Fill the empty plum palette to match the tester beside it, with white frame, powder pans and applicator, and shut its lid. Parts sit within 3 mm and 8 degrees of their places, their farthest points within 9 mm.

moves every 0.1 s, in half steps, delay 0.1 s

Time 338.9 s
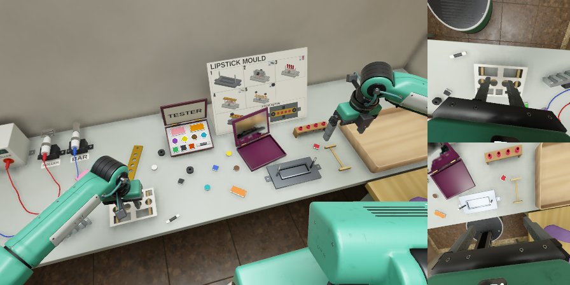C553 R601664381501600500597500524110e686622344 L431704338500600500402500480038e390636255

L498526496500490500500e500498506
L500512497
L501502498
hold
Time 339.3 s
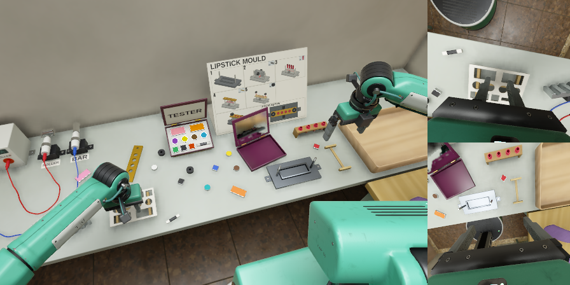C553 R601664381501600499597499524110e686622345 L430708337500600500403500475038e390636255

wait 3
L501496498
L503496497
L503496497
hold
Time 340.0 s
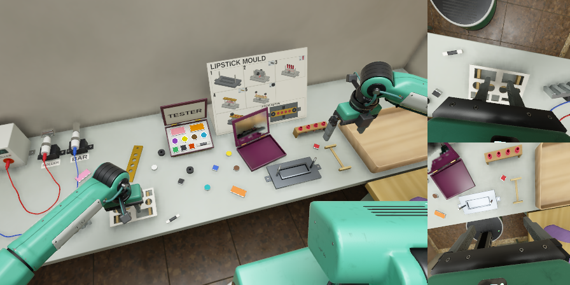C553 R601664381501600499597499524110e686622344 L430707337500600500403500475038e390636255

hold
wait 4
L500510500500498500490
L499524502
L499530502
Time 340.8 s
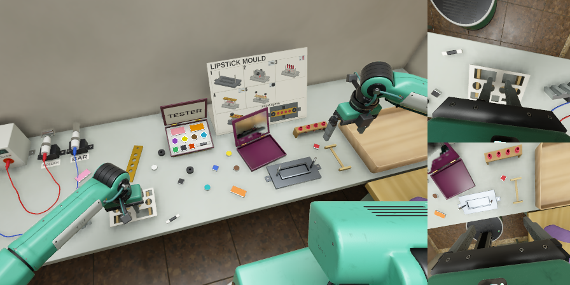C553 R601664381501600500597500524110e686622344 L430710338500600500403500474028e390636256

L500530500
L498522499
L500514497
L501506498
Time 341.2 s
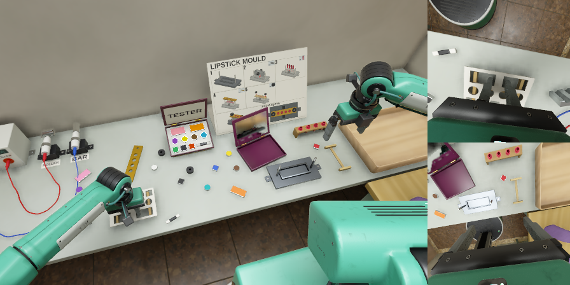C553 R601664381501600499597499524110e686622345 L430715338500600500403500474028e390637257

hold
hold
L501498498502500501486
hold
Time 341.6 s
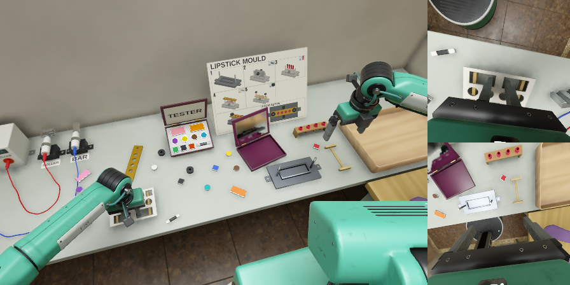C553 R601664381501600499597499524110e686622344 L430715338500600500403500474017e390637257

hold
L500498497500500500496
hold
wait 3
L501480498500504500500
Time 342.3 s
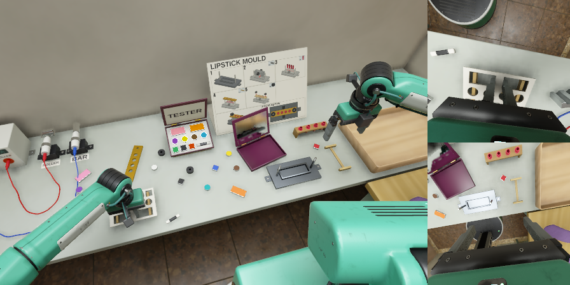C553 R601664381501600499597500524110e686622344 L430715338500600500403500474016e390637257

L503460500500508500500
L508436506500520500500
L513418516500530500500
L527414533500538500500e508462543
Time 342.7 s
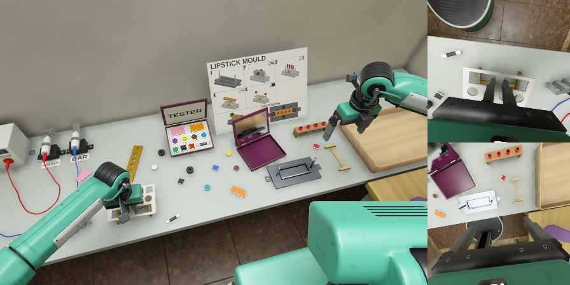C553 R601664381501600500597499524110e686622344 L431703340500600501401500488016e390635257

L542422553500544500500
L557448572500548500500
L565474581500552500500
L575490581500556500500
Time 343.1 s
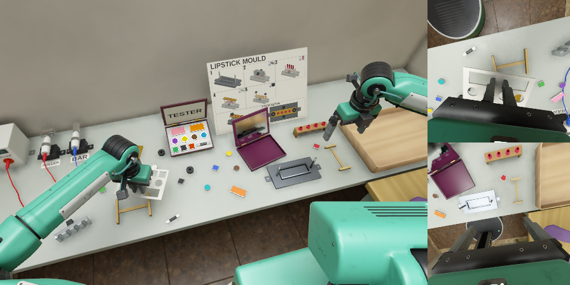C553 R601664381501600499597499524110e685622345 L442692354500600500403500523016e394627274

L580496575500558500500
L587498568501560498500e543482601
L593500560501562498500e550484599
L600498552501564498500e554488595
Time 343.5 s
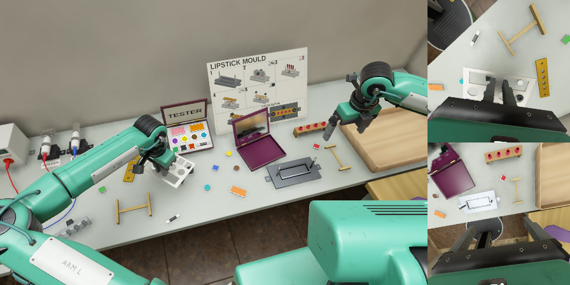C553 R601664381501600500597499524110e686622344 L460692369500600500422500562016e403622296

L602498546500566500500
L602498541503568500500
L604498538501568498500
L605498536501568498500
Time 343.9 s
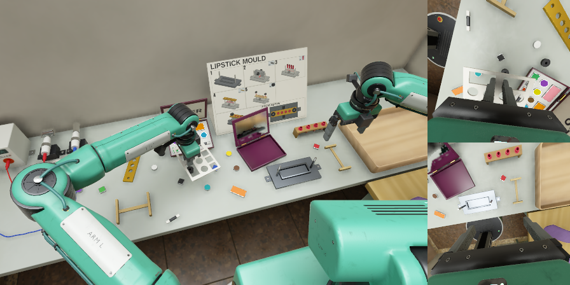C553 R601664381501600500597499524110e686622344 L482692378500600500461500592016e416622314

L604498538500568500500e573504577
L603500536500568500500e579500571
L605498536501566498500
L605498536501566498500
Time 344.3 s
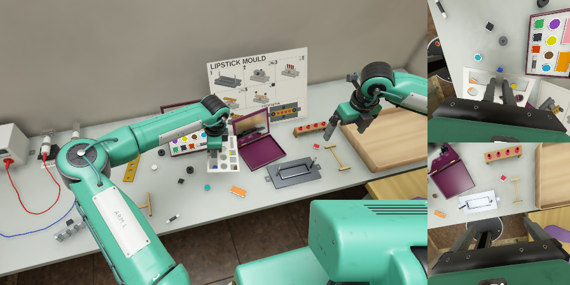C553 R602664381501600499597500524110e686622344 L505692386500600500510500600016e432623330

L603498536501564498500
L603500536501562498500
L603500536503558500500
L601510535503556500500
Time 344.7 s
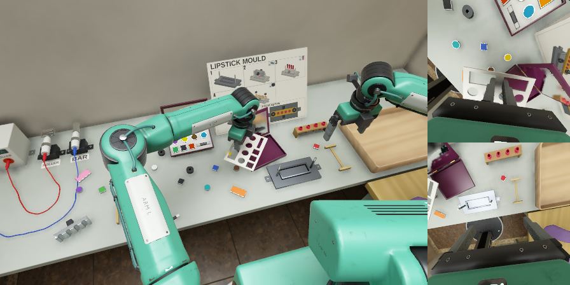C553 R602664381501600499597500524110e686622344 L527692395500600500553500585016e451626341

L598524533501552498500
L583546528501550498500
L563564521501546498500
L538570514501540498500
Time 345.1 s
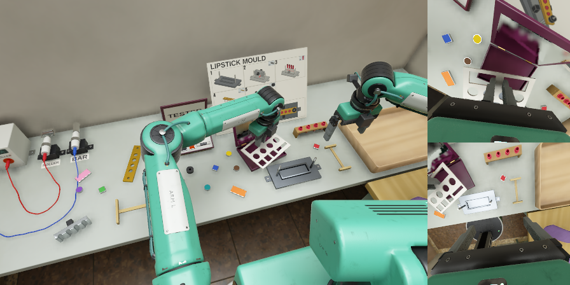C553 R602664381501600499597500524110e685622344 L545701401501600500580500560016e469634348

L519562505503534500500
L506546500502522501500
L500530497500510500500
hold
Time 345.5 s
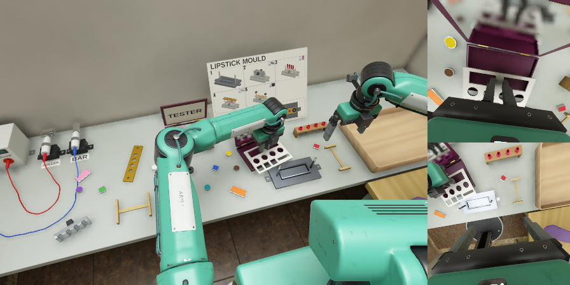C553 R602664381501600499597500524110e685622345 L548712402500600500589499545016e473640349

L497502497e504500501
Le504498501
L500498497
hold
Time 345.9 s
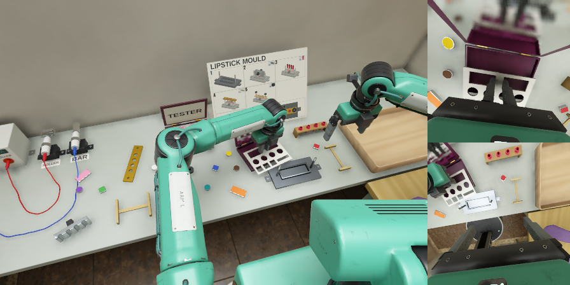C553 R602664381501600500597500524110e686622344 L548712402501600500589499545016e473640349

hold
hold
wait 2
L495498496
hold
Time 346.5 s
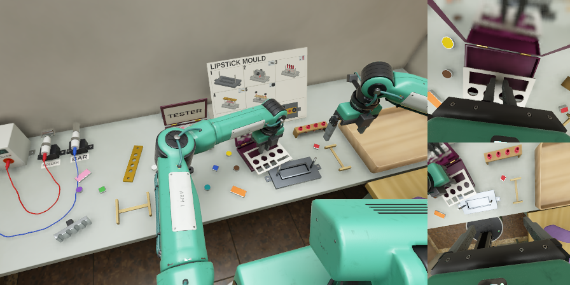C553 R602664381501600499597500524110e686622344 L548712402501600500589499545016e472640349

hold
hold
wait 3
L492498509497500500500
L485500521493500502500
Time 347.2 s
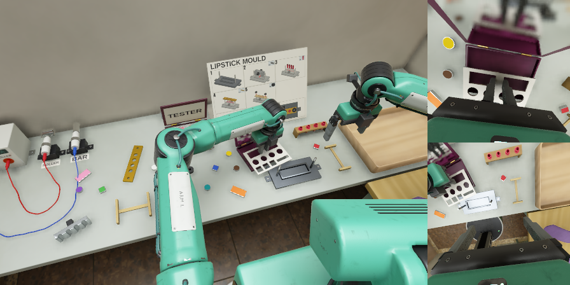C553 R602664381501600499597500524110e686622344 L547712403500600499589500545016e473640349

L480504533490500502500
L478506536490500502500
L484508526
L491510511
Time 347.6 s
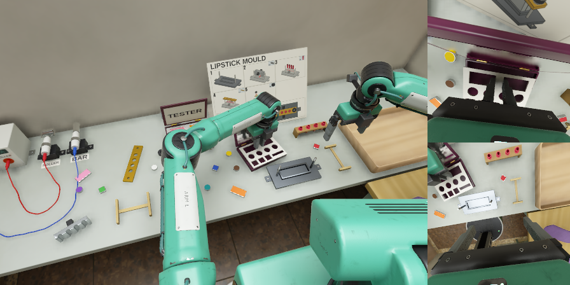C553 R602664382501600499597500524110e686622344 L544714410499600493589504545016e477643350

L499508504
L500502506
L500500503
L500500500
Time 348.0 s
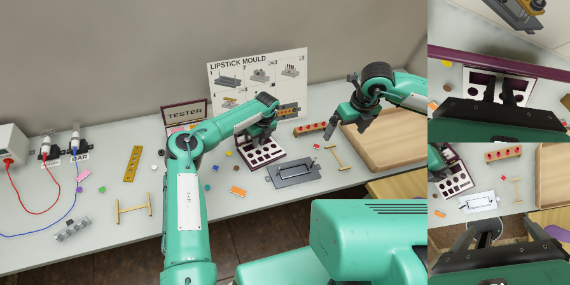C553 R602664381501600500597500524110e686622344 L544715411499600493589504545016e479644350

L500504497506500500500
L498506496511500499500
L497508497511500499500
L497508497507500498500
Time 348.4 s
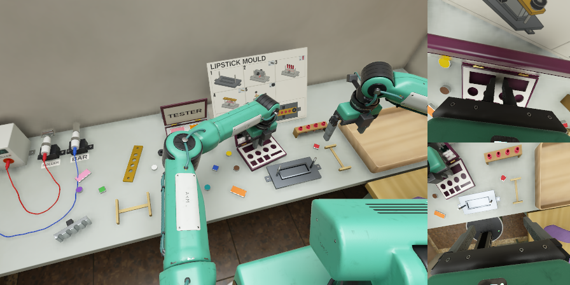C553 R602664381501600499597500524110e686622344 L544717411499600499589501545016e476644350

L500508497504500498500
L500506497
hold
hold
hold
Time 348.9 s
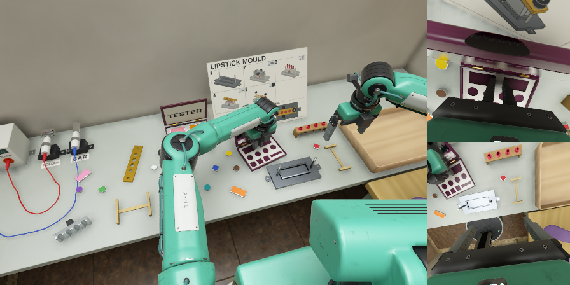C553 R602664381501600500597500524110e686622344 L544718411500600501589500545016e475645350

L500504497500500500510
L500504497500500500506
hold
hold
hold
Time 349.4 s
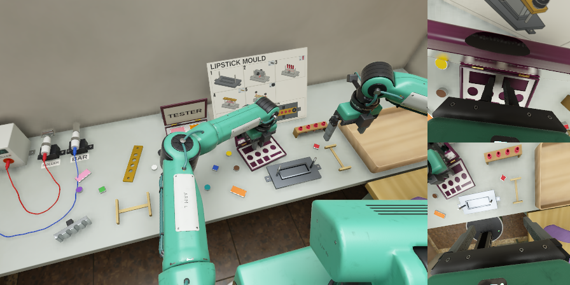C553 R602664381501600499597500524110e686622345 L544718411500600501589500545022e476645350

hold
R484504494500500500464 L497486497
R466510490500502500500 L494468495500500500520
R442518482500506500500 L475446489
R421526476500512500500 L453436479
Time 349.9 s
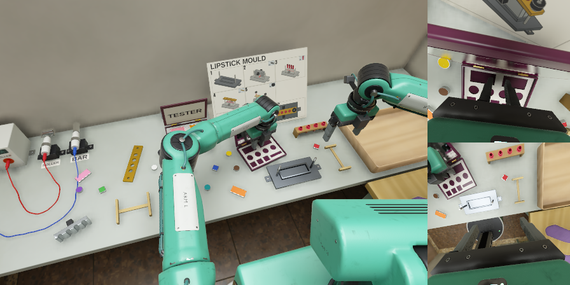C553 R597666381500600499597500523075e682621348 L543714411500600501589500545042e473641349

R407532471500516500500 L425446468
R399534470500518500500e426486558 L406464463
R398536472500520500500e417482556 L396482459e403480466
R401536472500522500500e413486555 L397492458e408484460
